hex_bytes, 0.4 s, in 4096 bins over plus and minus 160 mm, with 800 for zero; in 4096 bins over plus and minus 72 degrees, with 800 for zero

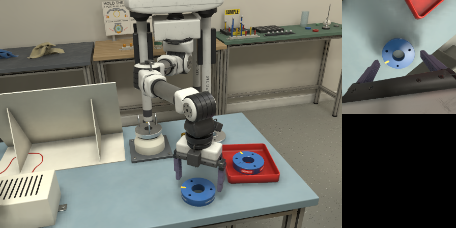R 55 538 661, 0 100 0, 90 1 -44, 110. Base. Camera 588, -2 45 89, 100 4 0

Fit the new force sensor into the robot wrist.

7F87EE95C800800800000800800800
